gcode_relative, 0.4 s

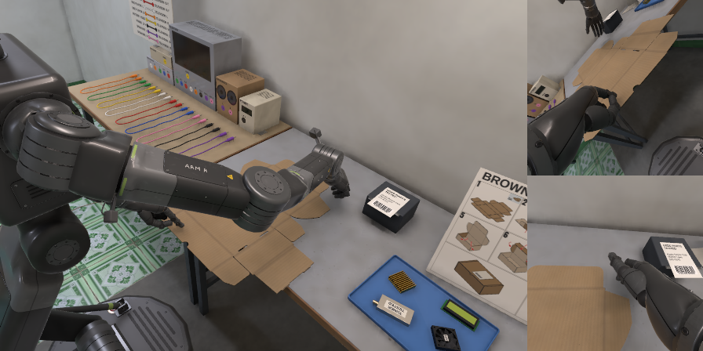R 657 -280 862, 1 45 -89, 91 -37 -18, 0, tips 64 96 80, 23 80 105, 5 84 111, -13 78 106, -32 69 92. L 208 -68 821, 10 -3 -99, -93 35 -10, 0, tips 33 -78 95, 28 -107 124, 5 -40 64, -10 -38 59, -22 -37 55. Base. Camera -87 -734 1555, 57 54 -61, 72 -69 6

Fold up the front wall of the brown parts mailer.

T1 G91 G1 X2.2 Y0.5 Z-26.5
T2 G91 G1 X0.3 Y0.7 Z-29.6
T2 M100 (index) 0.7 1.0 0.8
T2 M100 (ring) 0.0 -0.6 -1.0
